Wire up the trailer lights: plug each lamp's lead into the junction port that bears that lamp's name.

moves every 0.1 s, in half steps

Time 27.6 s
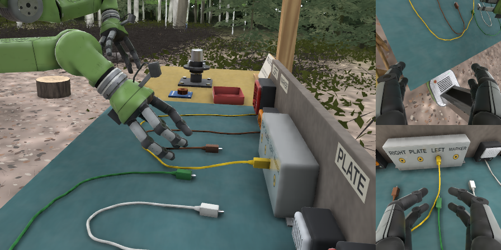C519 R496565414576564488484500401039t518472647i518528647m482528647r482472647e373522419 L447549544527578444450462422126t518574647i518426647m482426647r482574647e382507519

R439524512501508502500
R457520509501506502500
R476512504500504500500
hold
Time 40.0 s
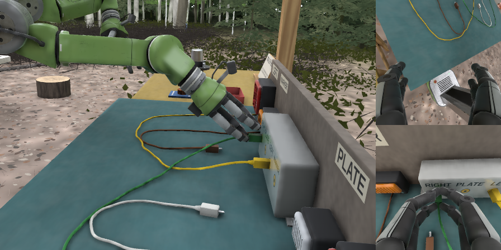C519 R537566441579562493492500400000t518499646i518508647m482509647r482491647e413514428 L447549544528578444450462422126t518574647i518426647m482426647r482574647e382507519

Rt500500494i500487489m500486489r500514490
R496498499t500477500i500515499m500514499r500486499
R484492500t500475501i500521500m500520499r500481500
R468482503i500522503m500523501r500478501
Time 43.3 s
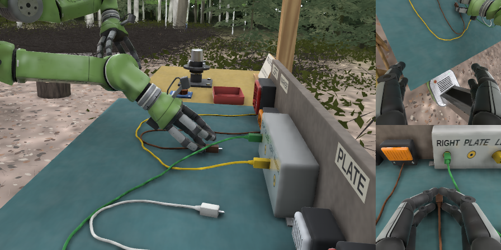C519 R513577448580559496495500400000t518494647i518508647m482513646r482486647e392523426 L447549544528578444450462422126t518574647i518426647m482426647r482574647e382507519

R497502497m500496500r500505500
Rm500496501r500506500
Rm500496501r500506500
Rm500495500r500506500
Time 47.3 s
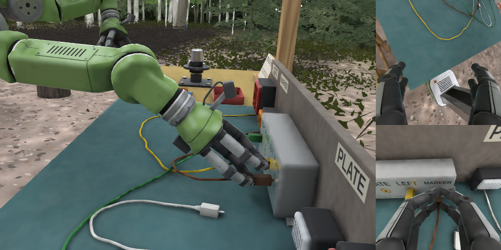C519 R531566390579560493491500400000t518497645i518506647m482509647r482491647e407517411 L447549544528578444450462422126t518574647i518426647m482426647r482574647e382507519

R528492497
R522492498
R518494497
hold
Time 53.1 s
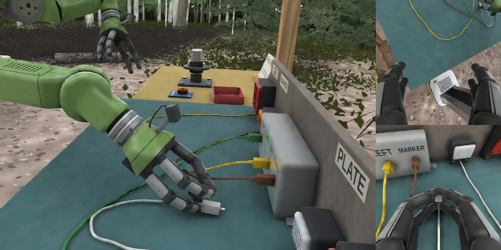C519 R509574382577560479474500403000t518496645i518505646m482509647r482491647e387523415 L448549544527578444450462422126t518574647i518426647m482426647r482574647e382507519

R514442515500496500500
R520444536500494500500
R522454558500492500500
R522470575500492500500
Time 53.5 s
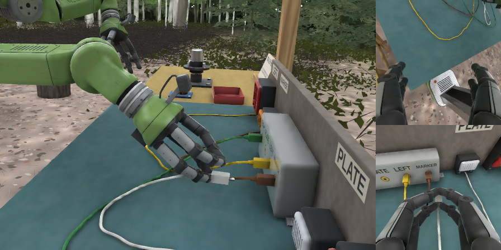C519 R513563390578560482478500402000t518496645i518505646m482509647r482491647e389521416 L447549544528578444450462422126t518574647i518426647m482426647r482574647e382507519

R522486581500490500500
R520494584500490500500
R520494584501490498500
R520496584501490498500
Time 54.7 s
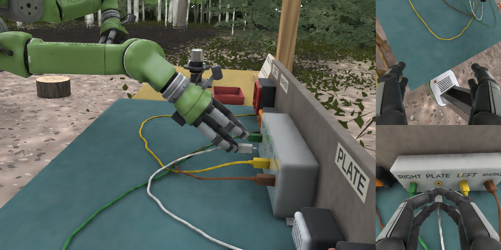C519 R528566425580560493491500400000t518496645i518505646m482509647r482491647e402519422 L448549544527578444450462422126t518574647i518426647m482426647r482574647e382507519

hold
hold
hold
R510500497
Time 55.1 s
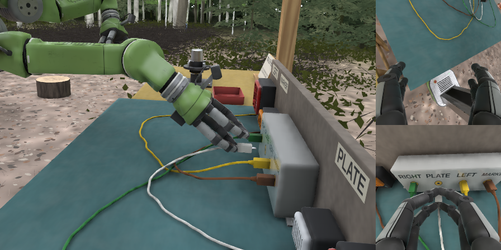C519 R528566425580560493491500400000t518496645i518505646m482509647r482491647e402519422 L447549544528578444450462422126t518574647i518426647m482426647r482574647e382507519

R517500495
R518498497
R514498498
R512496497
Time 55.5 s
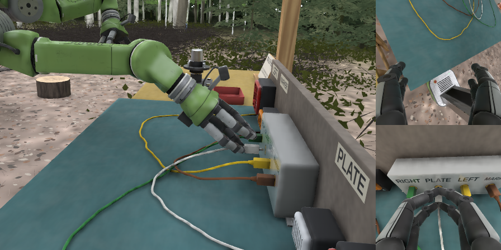C519 R532566424580560493491500400000t518496645i518505646m482509647r482491647e406518422 L448549544528578444450462422126t518574647i518426647m482426647r482574647e382507519

R512496497
R512496497
R518494497
R524494496
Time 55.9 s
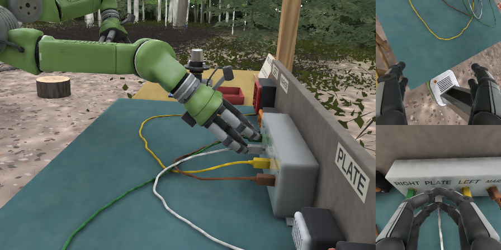C519 R534566424579561493491500400000t518496645i518505646m482509647r482491647e409517422 L447549544528578444450462422126t518574647i518426647m482426647r482574647e382507519

R528494497
R528490497
hold
hold
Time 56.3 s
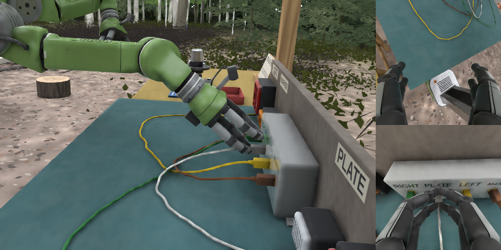C519 R535566424579562493492500400000t518496645i518505646m482509647r482491647e411516422 L447549544528578444450462422126t518574647i518426647m482426647r482574647e382507519

R506496498
R496498499
R494498500
hold
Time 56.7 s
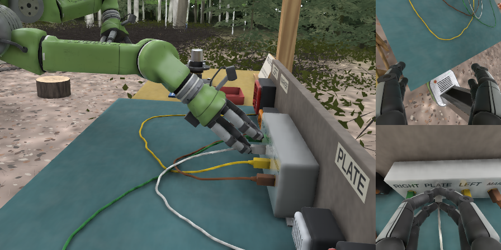C519 R535566424580560493491500400000t518496645i518505646m482509647r482491647e409517422 L448549544527578444450462422126t518574647i518426647m482426647r482574647e382507519

R496498499
hold
Rt500535472i500450451m500447450r500553449
R500498500t500520486i500465472m500461471r500539471
Rt500485501i500502496m500499496r500502495
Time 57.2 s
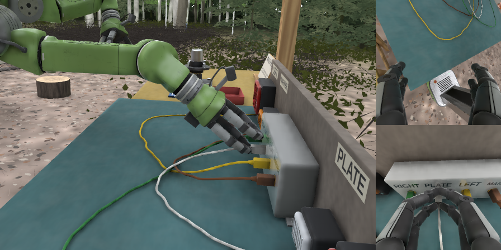C519 R535566424580560493491500400000t518496645i518505646m482509647r482491647e409517422 L447549544528578444450462422126t518574647i518426647m482426647r482574647e382507519

Rt500458502i500541501m500537500r500463500
R496496499i500547502m500544499r500455499
R484492500t500467500m500545498r500455499
R469486502m500520498r500479498
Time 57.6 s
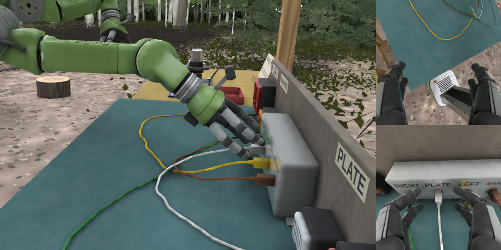C519 R535566424580560493491500400063t518459648i518538648m482540648r482460648e408517422 L448549544527578444450462422126t518574647i518426647m482426647r482574647e382507519

R457474503m500505499r500495499
R447464504m500498501
R439452504501500502500r500502501
R437444504501500504500
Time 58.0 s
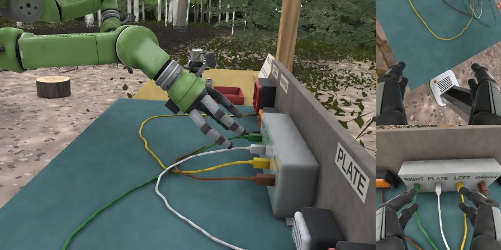C519 R523558425579560493491500400084t518450646i518550647m482551646r482448646e397519422 L447549544527578444450462422126t518574647i518426647m482426647r482574647e382507519

R443442505500500506500
R452448505500500506500
R461458502
R471468501501500504500
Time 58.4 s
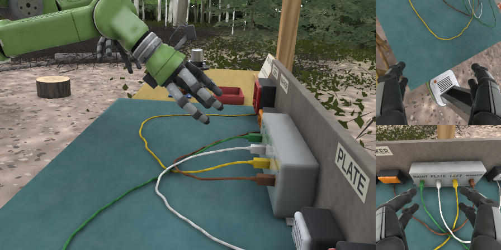C519 R513547426577563493491500400084t518450646i518550647m482551647r482449647e388517421 L447549544527578444450462422126t518574647i518426647m482426647r482574647e382507519

R485482500
hold
hold
hold
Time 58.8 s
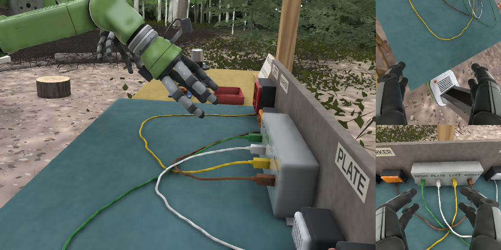C519 R511545426577564494492500400084t518450646i518550647m482551647r482449647e387517421 L447549544527578444450462422126t518574647i518426647m482426647r482574647e382507519

hold
hold
hold
hold
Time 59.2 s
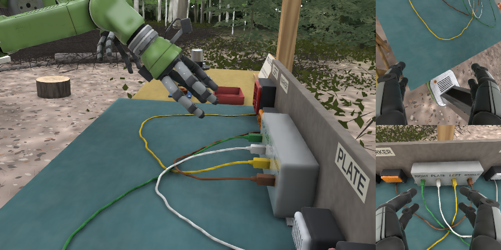C519 R511545426576564494492500400084t518450646i518550647m482551647r482449647e387517421 L447549544528578444450462422126t518574647i518426647m482426647r482574647e382507519

hold
hold
hold
hold
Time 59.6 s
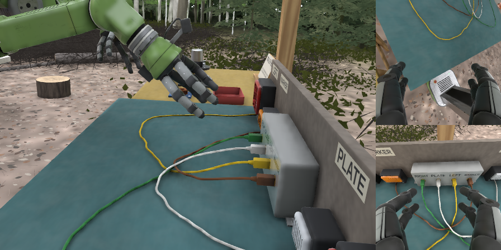C519 R511545426576564494492500400084t518450646i518550647m482551647r482449647e387517421 L447549544528578444450462422126t518574647i518426647m482426647r482574647e382507519

done
